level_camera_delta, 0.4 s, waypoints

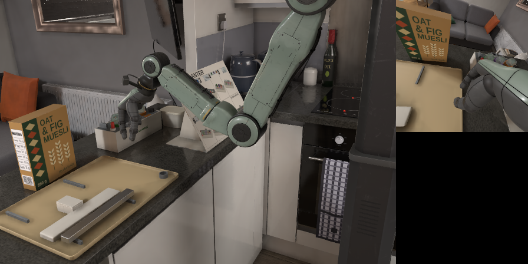R -253 467 1185, -10 95 -31, -62 18 76, 17, tips 20 31 149, 20 81 150, 8 53 89, -14 48 80. Base. Camera 603, -1 37 93, 100 4 0

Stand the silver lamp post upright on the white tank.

R487531356492477521501t500500500i500499500m500500500r500500499 B500500500
